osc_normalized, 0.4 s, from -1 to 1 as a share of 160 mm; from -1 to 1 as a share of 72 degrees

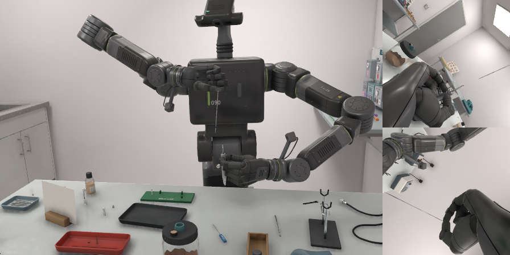R 431 -37 372, 91 41 -6, -41 91 -7, 0, tips 18 40 106, 20 50 108, 7 43 70, -10 41 62, -21 40 56. L 438 -43 176, -38 -91 17, -92 38 -3, 0, tips 18 -35 106, 19 -55 108, 7 -45 62, -11 -43 55, -23 -42 51. Base. Camera 1377 -72 502, -97 -5 -24, -4 100 -4

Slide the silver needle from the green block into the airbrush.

[0.081, 0.053, -0.067, 0.051, -0.051, -0.043, 1.00, 0.000, 0.000, 0.000, 0.000, 0.000, 0.000, 0.000, 0.000, 0.000, 0.000, 0.000, 0.000, 0.000, 0.000, 0.000, 0.006, 0.003, -0.002, 0.000, 0.000, 0.000, 1.00, 0.000, 0.000, 0.000, 0.000, 0.000, 0.000, 0.000, 0.000, 0.000, 0.000, 0.000, 0.000, 0.000, 0.000, 0.000, 0.000, 0.000, 0.000]
